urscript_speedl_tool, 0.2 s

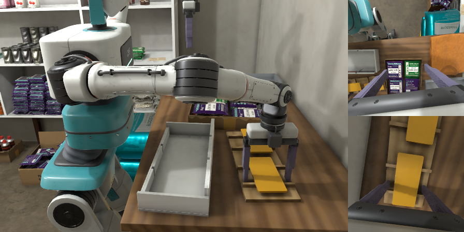R 259 531 742, 0 100 0, 100 0 -3, 112. L 58 232 1304, 0 100 0, 1 0 100, 128. Base. Camera 560, -1 40 91, 100 3 0

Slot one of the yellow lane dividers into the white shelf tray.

speedl(in_tool([0.000, 0.000, 0.000, 0.00, 0.00, 0.00]), a=5) # right
rq_move(112) # right
speedl(in_tool([0.000, 0.000, 0.000, 0.00, 0.00, 0.00]), a=5) # left
rq_move(0) # left
set_base([0.000, 0.000, 0.00])
